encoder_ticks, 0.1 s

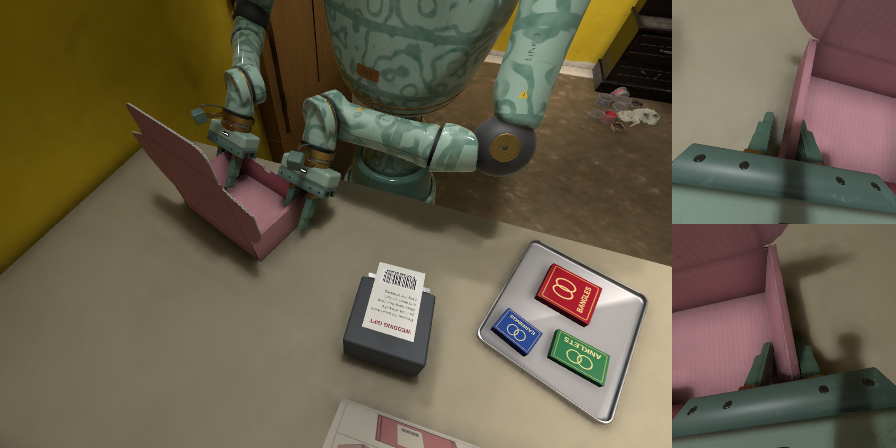R joints 22 31 -51 105 27 -80 74, 467 -158 19, 59 4 -81, 9 -100 2, 31. L joints 37 19 -73 101 31 -104 111, 447 66 36, 59 8 -80, 11 -99 -2, 30. Torso joints 371. Base. Camera 664 401 546, -42 -42 -81, -68 73 -3
2303,2398,1462,3239,2352,1143,2886,31,2464,2267,1217,3200,2406,870,3309,30,371,0,0,2048

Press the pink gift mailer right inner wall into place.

2305,2384,1455,3230,2329,1117,2888,34,2464,2267,1217,3201,2406,869,3309,30,371,0,0,2048
